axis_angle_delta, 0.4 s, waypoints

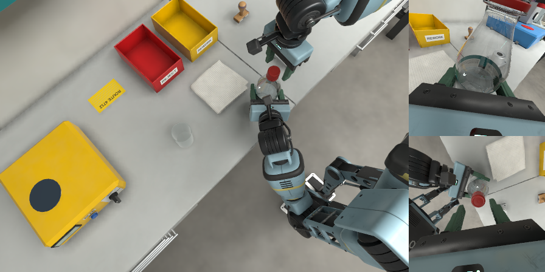R 475 90 268, -1 -1 -100, 99 -16 -1, 56. L 494 81 111, 67 -66 -34, -70 -71 0, 71. Camera 315 458 880, 25 -16 -95, -69 -72 -6

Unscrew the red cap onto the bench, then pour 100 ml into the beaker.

right position: 0.6 0.5 -2.7; rotation: 0.12 -0.18 -0.98 0.4
left position: 0.0 0.0 -0.1; rotation: 0.39 0.25 0.88 0.7; gripper: 6.8
